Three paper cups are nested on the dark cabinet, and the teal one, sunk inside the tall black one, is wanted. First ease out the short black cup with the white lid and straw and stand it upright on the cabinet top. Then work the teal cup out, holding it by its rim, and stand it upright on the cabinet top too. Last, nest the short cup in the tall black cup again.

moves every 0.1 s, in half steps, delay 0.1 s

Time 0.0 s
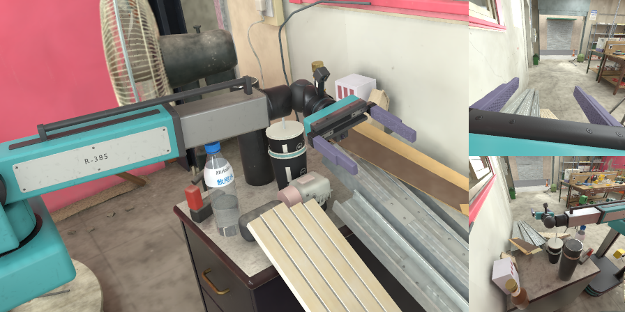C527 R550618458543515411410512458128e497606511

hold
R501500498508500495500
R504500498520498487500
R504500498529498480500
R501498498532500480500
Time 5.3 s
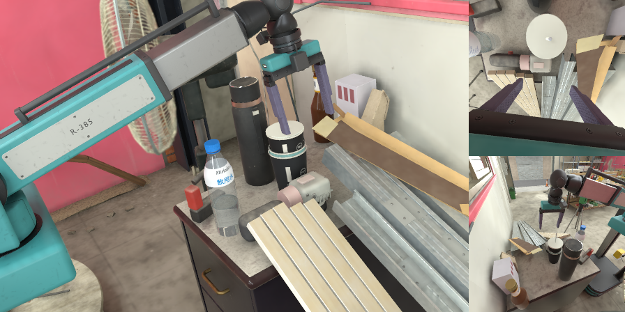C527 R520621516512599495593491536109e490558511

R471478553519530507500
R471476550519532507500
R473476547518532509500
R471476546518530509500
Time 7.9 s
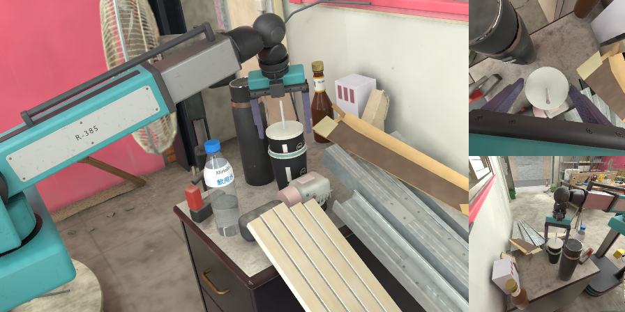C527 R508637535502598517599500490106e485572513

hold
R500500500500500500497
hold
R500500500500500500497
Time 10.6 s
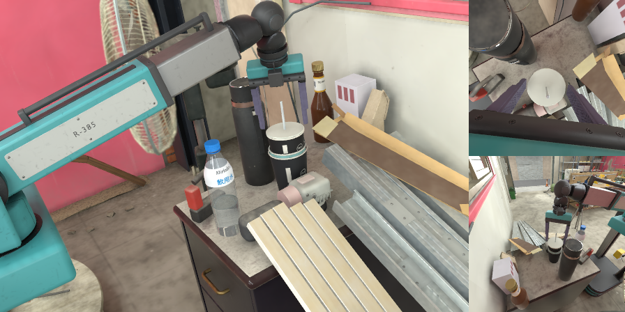C527 R508630536502598517599500490093e485567513

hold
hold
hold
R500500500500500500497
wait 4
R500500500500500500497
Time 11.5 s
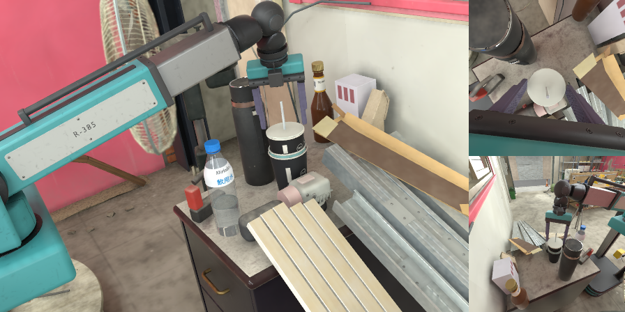C527 R508630536502598517599500490090e485567513

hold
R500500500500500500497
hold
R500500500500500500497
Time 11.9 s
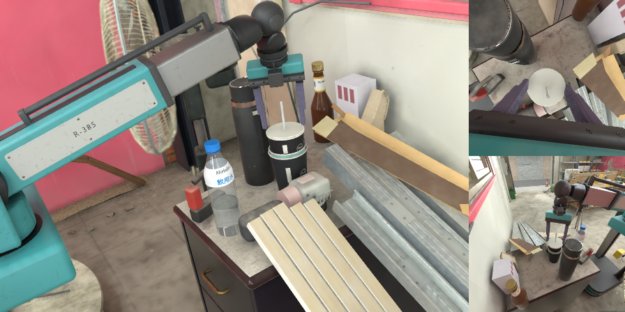C527 R508630536502598517599500490084e485567513

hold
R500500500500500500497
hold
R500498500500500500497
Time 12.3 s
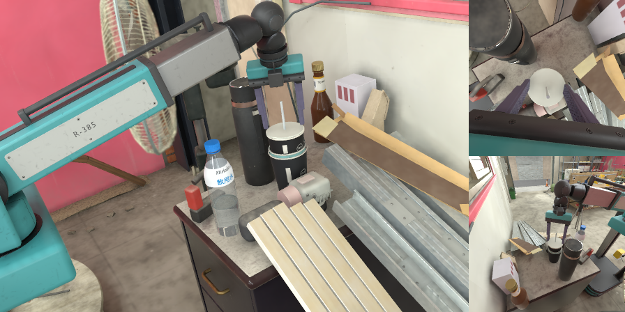C527 R508630536502598517599500490078e485567513

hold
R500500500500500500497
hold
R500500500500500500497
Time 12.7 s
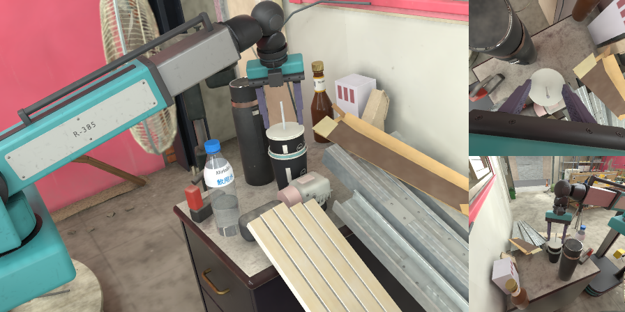C527 R508630536502598517599500490072e485567513

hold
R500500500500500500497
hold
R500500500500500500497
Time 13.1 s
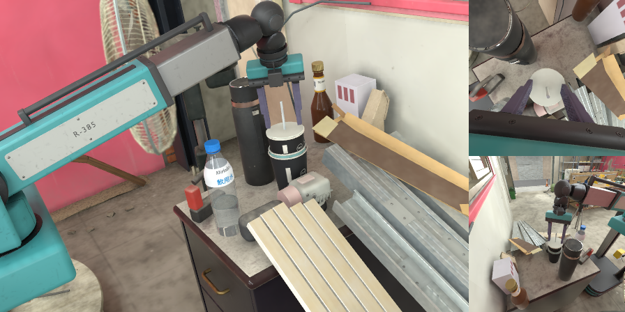C527 R508630535502598517599500490066e485567513

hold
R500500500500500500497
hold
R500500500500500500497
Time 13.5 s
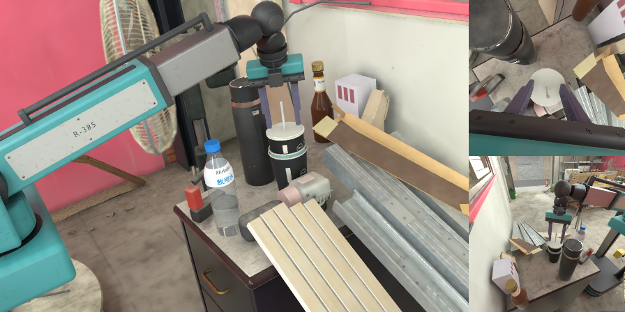C527 R508630535502598517599500490060e485567513

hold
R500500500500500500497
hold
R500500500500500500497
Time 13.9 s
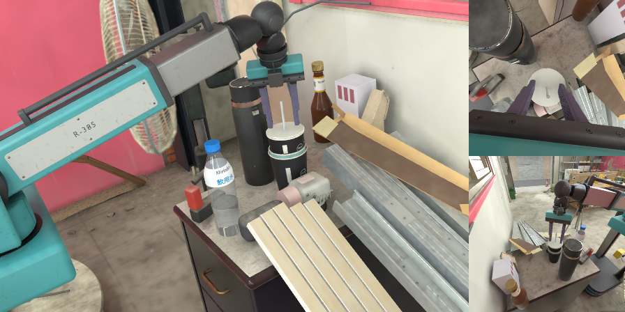C527 R508630535502598517599500490054e485567513

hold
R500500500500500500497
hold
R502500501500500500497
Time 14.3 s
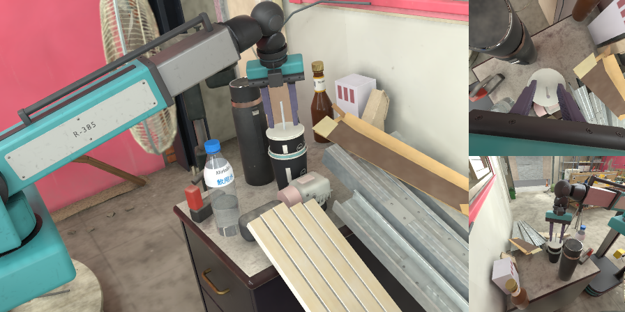C527 R508630535502598517599500490048e485567513

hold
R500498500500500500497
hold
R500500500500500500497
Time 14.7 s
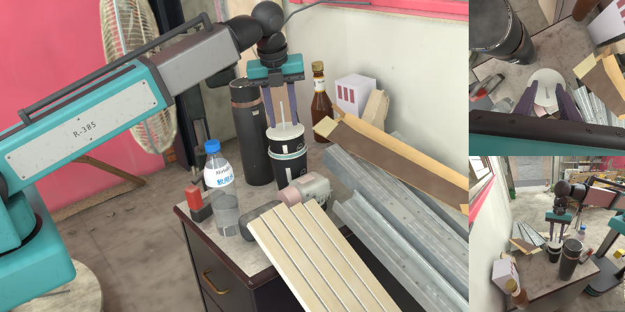C527 R508630536502598517599500490042e485566513

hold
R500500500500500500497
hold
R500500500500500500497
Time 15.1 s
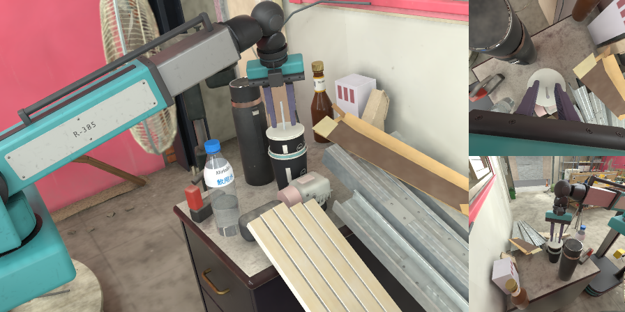C527 R508630536502598517599500490036e485567513

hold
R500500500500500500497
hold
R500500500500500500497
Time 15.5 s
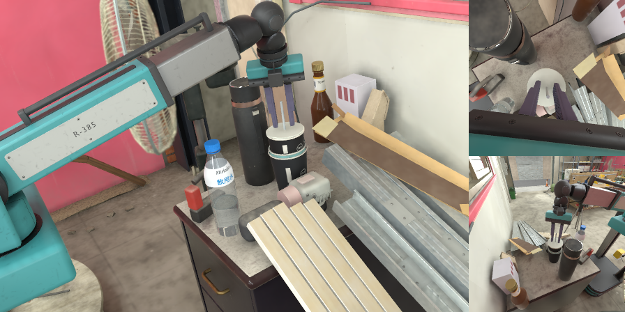C527 R508630536502598517599500490030e485567513

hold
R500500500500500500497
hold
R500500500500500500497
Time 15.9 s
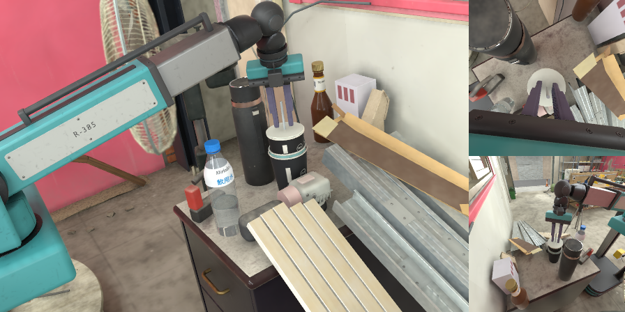C527 R508630535502598517599500490024e485567513

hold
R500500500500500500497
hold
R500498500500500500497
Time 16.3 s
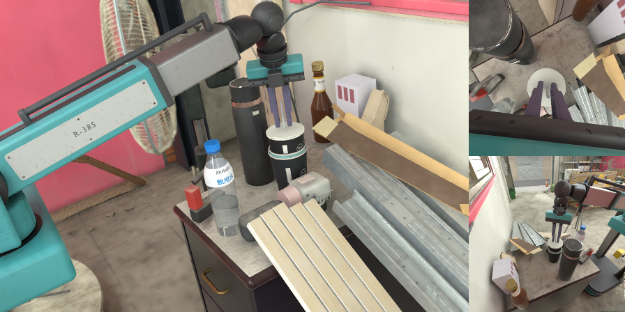C527 R508630535502598517599500490018e485567513

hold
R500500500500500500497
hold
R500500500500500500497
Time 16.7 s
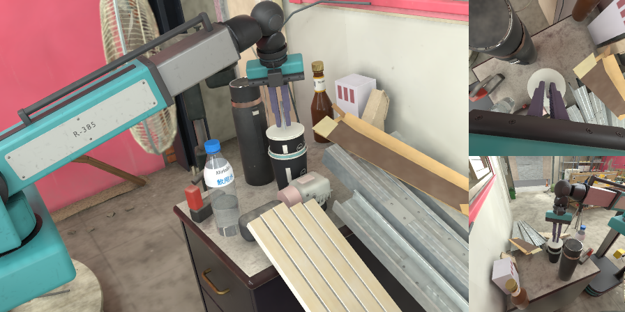C527 R508630535502598517599500490012e485567513

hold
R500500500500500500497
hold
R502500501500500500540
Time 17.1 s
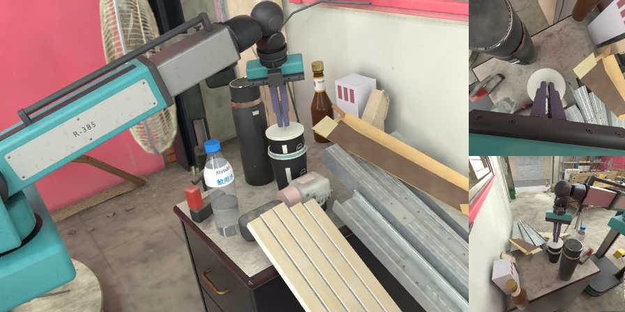C527 R508630535502598517599500490005e485567513

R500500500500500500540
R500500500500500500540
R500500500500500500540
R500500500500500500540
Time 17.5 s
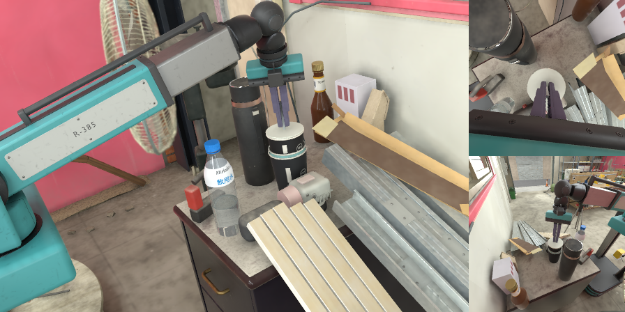C527 R508630536502598517599500490024e485567513

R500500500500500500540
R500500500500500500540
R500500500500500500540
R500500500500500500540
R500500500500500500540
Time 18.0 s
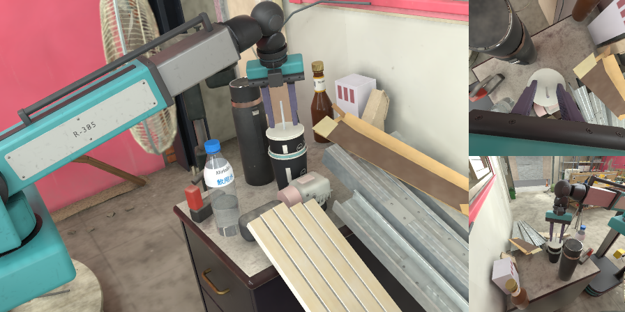C527 R508630535502598517599500490049e485567513

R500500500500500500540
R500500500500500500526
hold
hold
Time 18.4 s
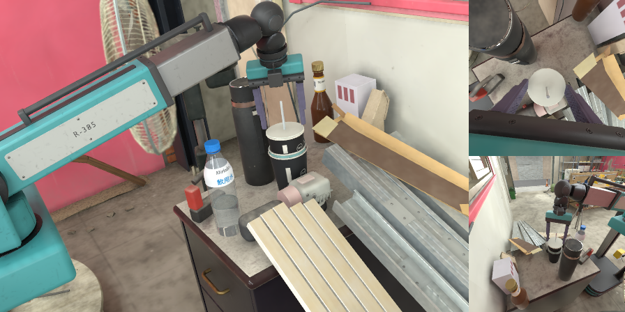C527 R508630535502598517599500490085e485567513

hold
hold
R501506498
R500520496
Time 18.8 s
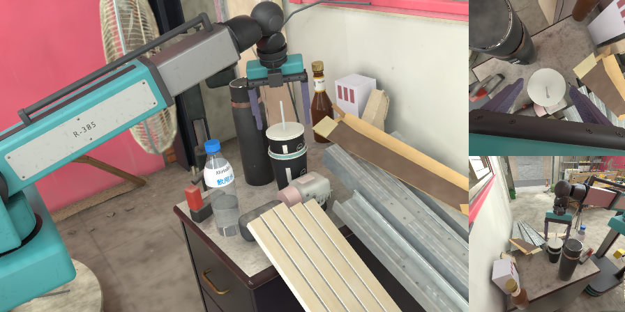C527 R508630535502598517599500490107e485567513

R500530493
R499530494
R498522499
hold
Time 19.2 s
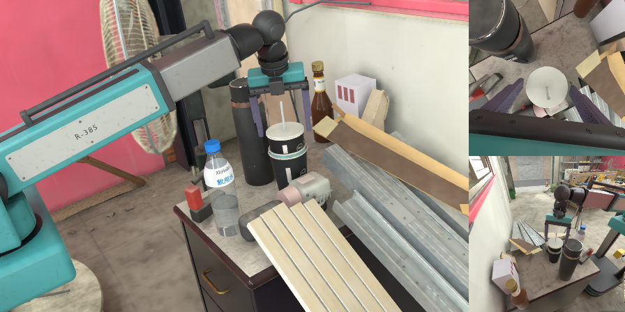C527 R508636534502598517599500490107e484572512

hold
R500498500500502500497
hold
hold
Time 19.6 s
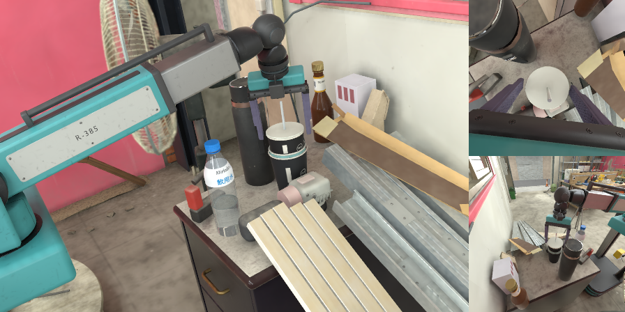C527 R508637534502598517599500489107e484572512

hold
R500500500500500500497
hold
R500500500500500500497
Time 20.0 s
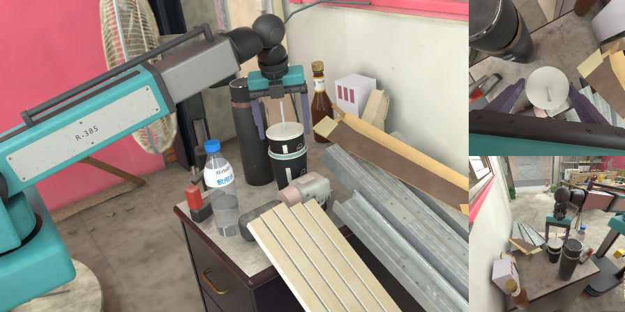C527 R508637534502598517599500489101e484572512

hold
R500500500500500500497
hold
R502500501500500500497
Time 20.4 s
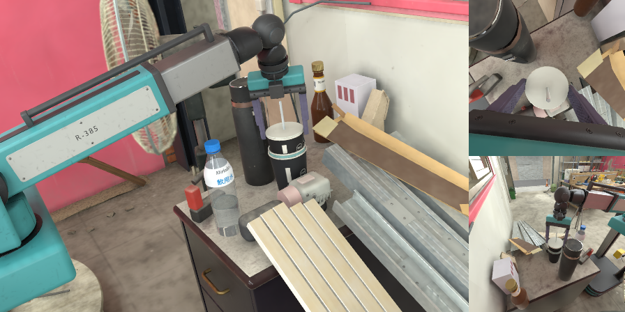C527 R508637534502598517599500489095e484572512

hold
R500500500
hold
hold
R500494500
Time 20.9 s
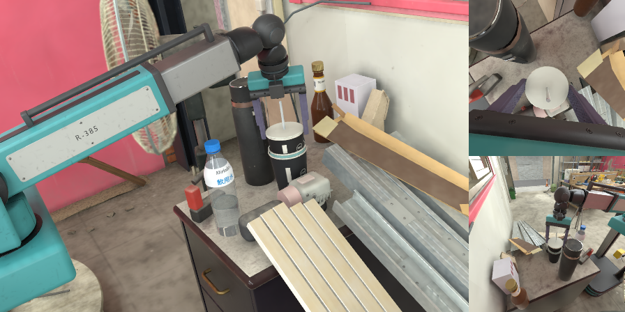C527 R508637534502598517599500489094e484572512

R501490498
R500490496507500500500
R499494494512500500500
R499496502494500501500
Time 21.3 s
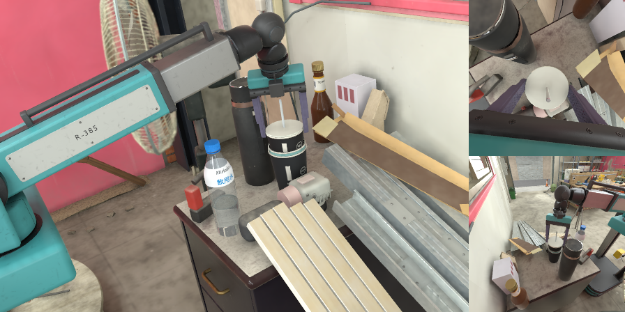C527 R508635534502598522599500489094e484571509

R502498511477498502500
R504496509487500501500
R501492498506500499500
R499480490510500499500
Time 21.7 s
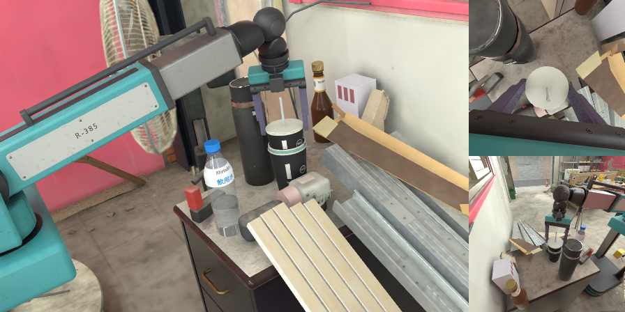C527 R508634535501599515599500489094e485570514

R498472496
R501480503
hold
R500498500
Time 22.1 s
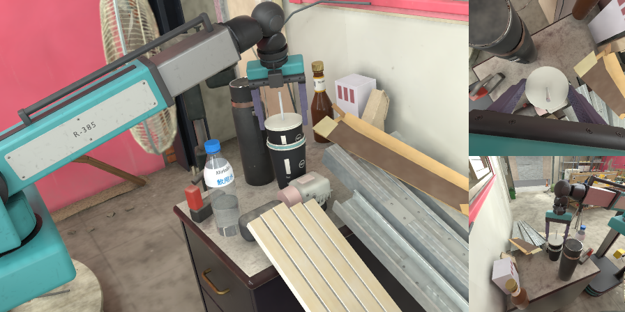C527 R508630534501599517599500489094e485567512

hold
R499502502
R502510504501502498500
R505520508501504498500
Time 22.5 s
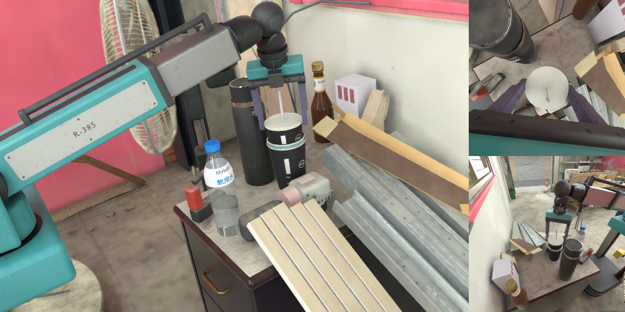C527 R508631535502598517599500489094e485567513

R503522507500504500500
R502522504500504500500
R501518503
R499514502500500500513
